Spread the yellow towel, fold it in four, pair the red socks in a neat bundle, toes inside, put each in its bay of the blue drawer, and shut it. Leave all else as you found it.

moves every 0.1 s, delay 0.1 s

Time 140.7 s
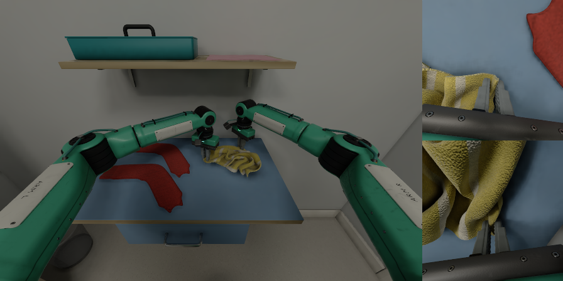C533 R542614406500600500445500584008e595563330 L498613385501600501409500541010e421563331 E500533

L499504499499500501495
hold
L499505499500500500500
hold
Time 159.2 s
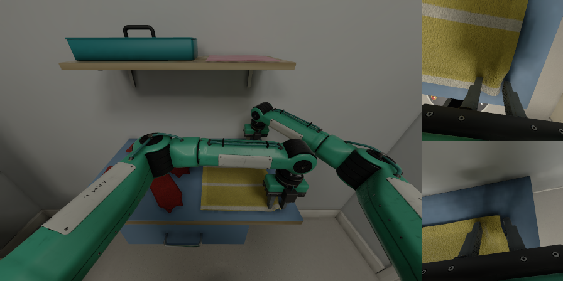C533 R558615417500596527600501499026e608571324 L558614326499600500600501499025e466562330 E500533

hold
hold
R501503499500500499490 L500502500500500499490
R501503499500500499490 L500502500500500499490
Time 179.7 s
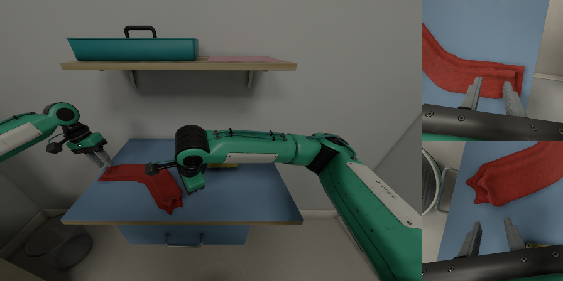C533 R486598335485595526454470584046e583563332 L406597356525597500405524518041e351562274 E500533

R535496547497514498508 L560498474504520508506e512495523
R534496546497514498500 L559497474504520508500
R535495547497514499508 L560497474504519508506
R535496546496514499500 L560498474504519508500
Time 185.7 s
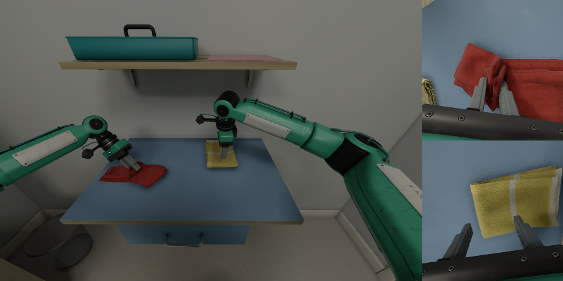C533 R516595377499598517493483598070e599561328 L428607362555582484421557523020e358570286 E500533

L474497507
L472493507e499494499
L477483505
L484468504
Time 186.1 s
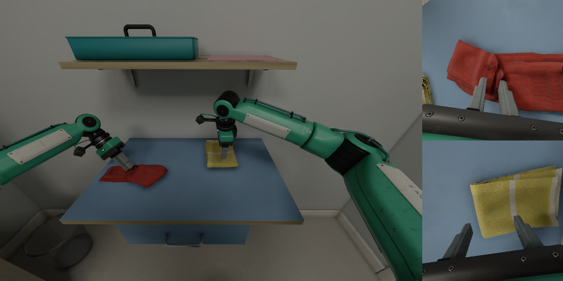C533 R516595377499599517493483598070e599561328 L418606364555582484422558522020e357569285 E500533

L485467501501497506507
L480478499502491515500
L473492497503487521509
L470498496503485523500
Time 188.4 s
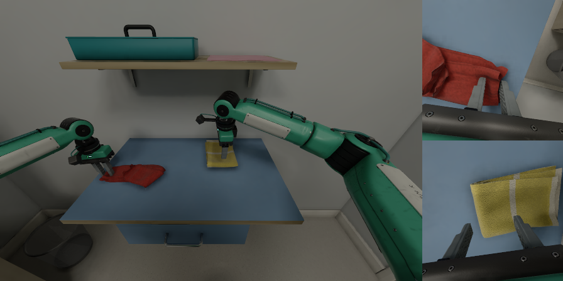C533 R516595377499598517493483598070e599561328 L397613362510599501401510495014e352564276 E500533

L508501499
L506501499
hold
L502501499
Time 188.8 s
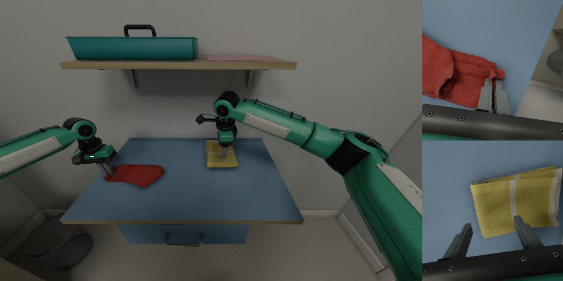C533 R516595377499598517493483598070e599561328 L399613362510599501401510494004e352564277 E500533

hold
L504498499500501500500
L515485497501503505500
L528469496501506510500
L536461495502507513500
L538463495502508514500
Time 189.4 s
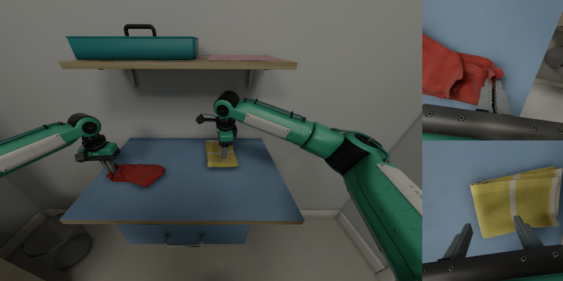C533 R516595377499599517493483598070e599561328 L405607361504600502400504499004e355562281 E500533

L538472495503510518500e523482534
L539481495503512522500e529479538
L541492494504513525500e534473539
L543502493503513525500e541464539
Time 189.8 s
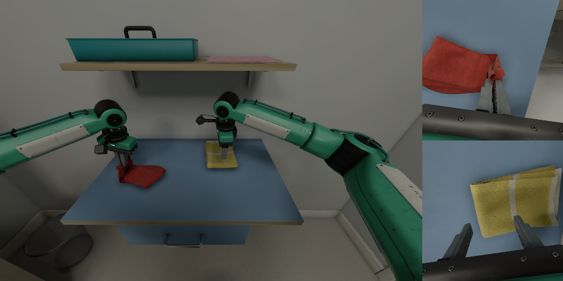C533 R516596377499598517493483598070e599562328 L420597359479597507403478512004e363555294 E500533

L544510494503513524500e547458538
L542516494503512521500e554460536
L535519494502507513500e548470528
L527519495e534484519
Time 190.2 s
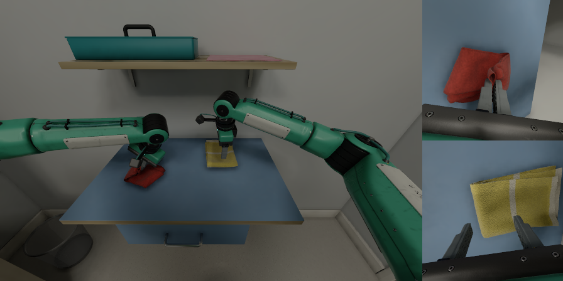C533 R516595377499599517493483598070e598561328 L438600357449584518420446527004e382538310 E500533

L515512497
hold
L500500499
hold
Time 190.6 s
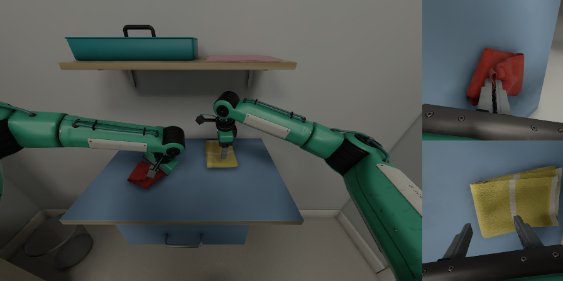C533 R516596377499599517493483598070e598561328 L445605356446582519423443528004e391534315 E500533

L501499499
hold
hold
hold
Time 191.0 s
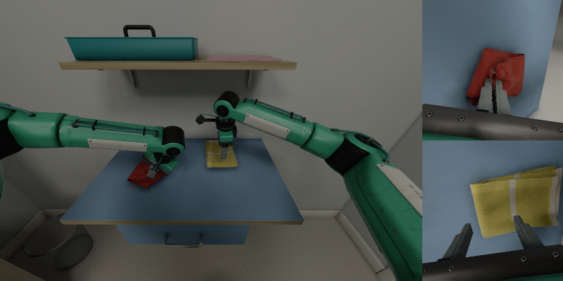C533 R516596377499598517493483598070e599561328 L445605356446582519423443528004e391535315 E500533

hold
hold
hold
L500499499500501500516
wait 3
L505499497
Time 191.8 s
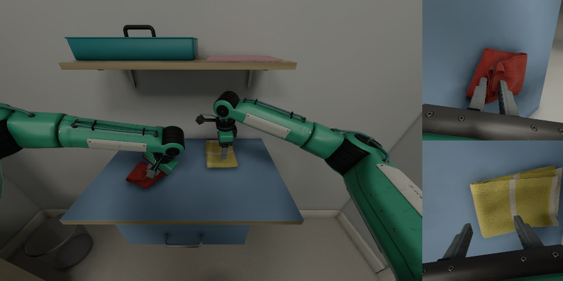C533 R516596377499598517493483598070e599561328 L445605356446582520423443528020e391535315 E500533

L516499493
L526498490e525488510
L529494489e530481509
L524485490e524483505
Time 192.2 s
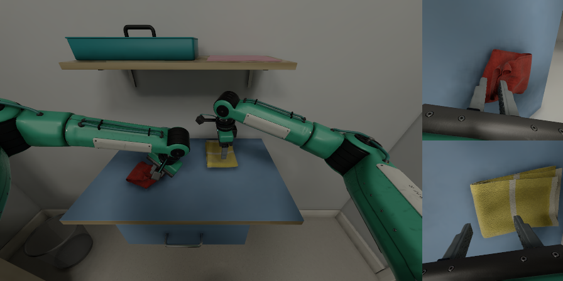C533 R516596377499599517493483598070e599561328 L451605354446582520423443529020e396533317 E500533

L512472492e513477496
L497466492498502497500e495469484
L480472487494508491500e463481471
L467484481490514485500
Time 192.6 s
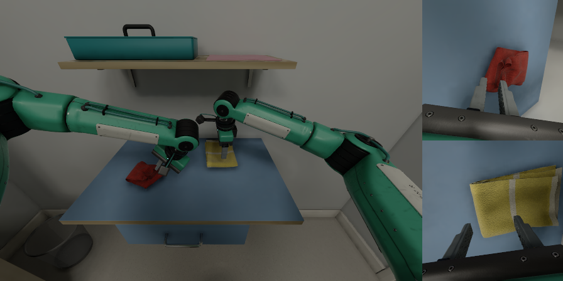C533 R516595377499599517493483598070e598561328 L456596350447583520423444530020e400522314 E500533

L459492479488517482500
L456494479488517482500
L457495478488517483500
L458495478488517483500e448529446
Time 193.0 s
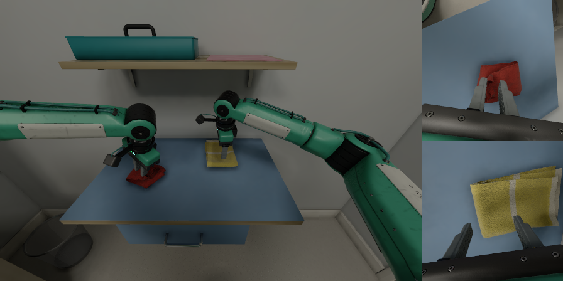C533 R516595377499598517493483598070e599561328 L441591342473595515422469555020e373527296 E500533

L458495478488517483500e457528446
L464495482490515486500
L480497490494509492500
L495498497
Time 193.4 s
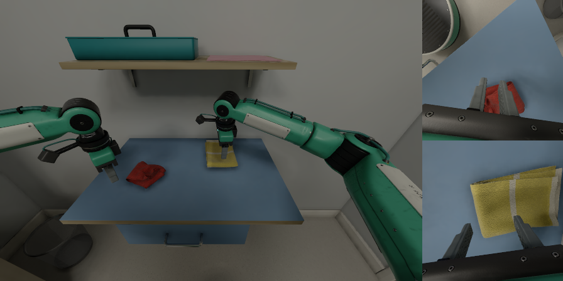C533 R516595377499598517493483598070e599561329 L424589334498600502434497575020e354539273 E500533

hold
L502499499
R500507498
R499527497
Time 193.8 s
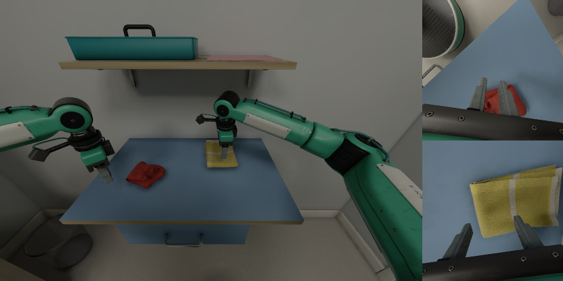C533 R516595377499599517493483598070e599561328 L422589333501600500436500577020e352540272 E500533

R500542497e504520498
R501543500
R501532502
R500517501
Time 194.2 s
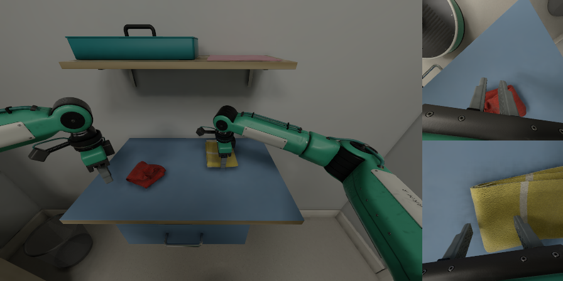C533 R516609377499598517493483598070e600568328 L422589333501600500436500577020e352540272 E500533

hold
hold
R501501499500500500466
hold
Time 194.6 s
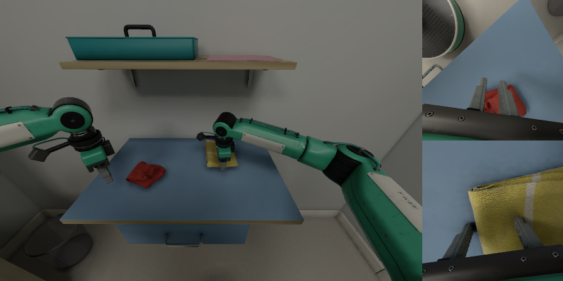C533 R516614377499598517493483598070e600570328 L422589333500600500436500577020e352540272 E500533

hold
R501501498500500500497
hold
R501501499
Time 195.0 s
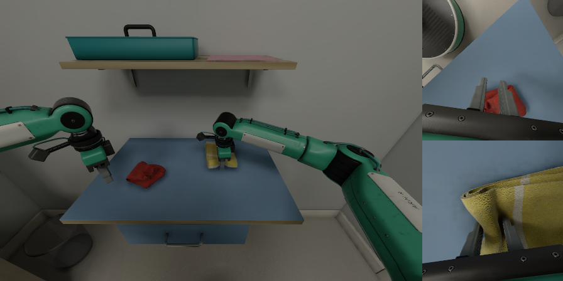C533 R516613377499598518493482598034e600570328 L422589333501600500436500577020e352540272 E500533

R501501499499500500490
R501501498499500500490
R501502498499500500490
R501502498499500500490
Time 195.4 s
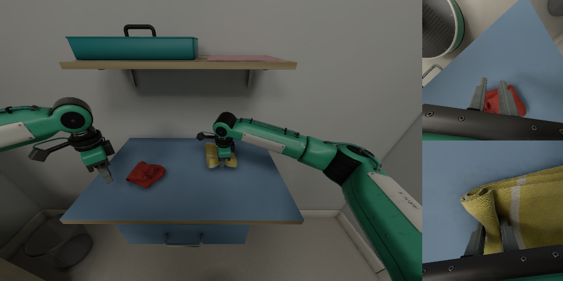C533 R516613378499598518493482598025e600570328 L422589333500600500436500577020e352540272 E500533

R501502499499500500490
R501502499499500500490
R501502498499500500492
R501496498502501500492
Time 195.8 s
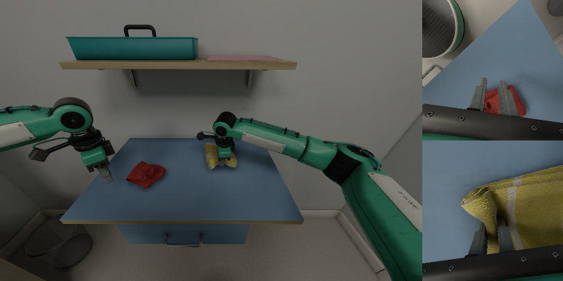C533 R516613378499598518493482598016e600570328 L422589334500600500436500577020e352540272 E500533

R502488498506503500492
R502482498509505501500
R501479498509505501500
R501484499506503500500
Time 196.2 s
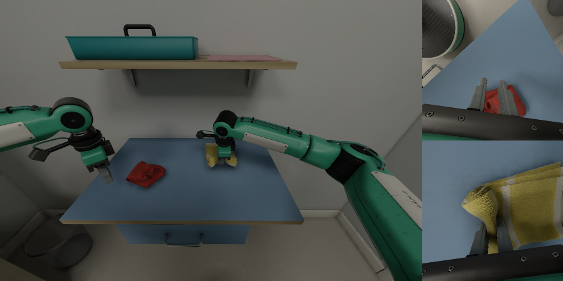C533 R516609377499597526497474597014e601568327 L422589333500600500436500577020e352540272 E500533

hold
hold
R501499499
hold
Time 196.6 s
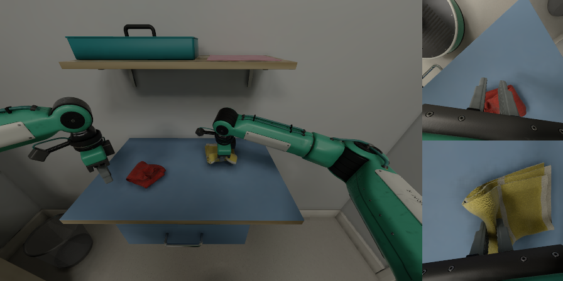C533 R516605377500595530499470595014e602566327 L422589333501600500436500577020e352540272 E500533

hold
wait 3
B498500500
B490501500
B478504500
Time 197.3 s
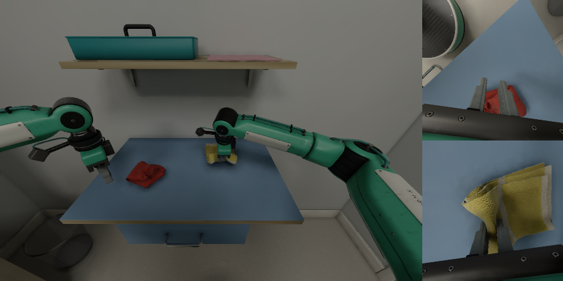C533 R516605377500595530499470595014e602566327 L422589333500600500436500577020e352540272 E500533

B464506500
B453508501
B445509501
R501499499501501500500 B439510501
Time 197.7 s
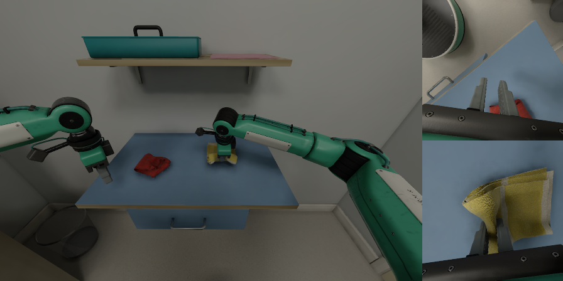C533 R516605377500595530499470595014e602566330 L422589333500600500436500577020e353540274 E500533

B436510501
B437510501
B441509501
B448508501
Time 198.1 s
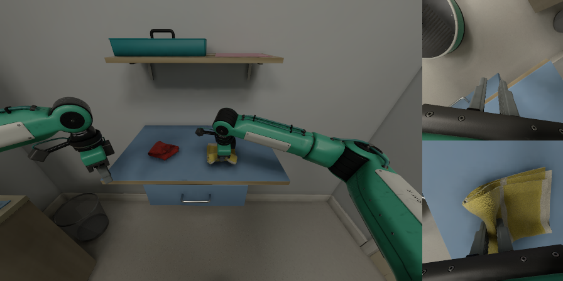C533 R516605377501595531500469595014e602566331 L422589333501600500436500577020e353540275 E500533

B457507500
B468505500
B481503500
hold
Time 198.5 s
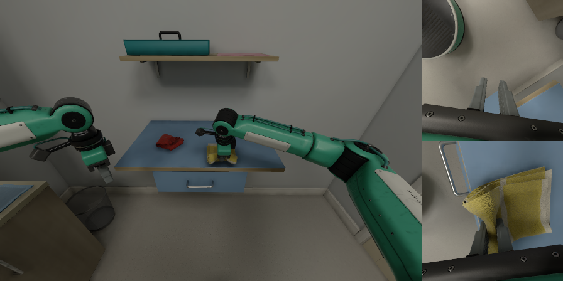C533 R516605378501595531500469595014e602566329 L422589334501600500436500577020e353540274 E500533

hold
hold
hold
hold
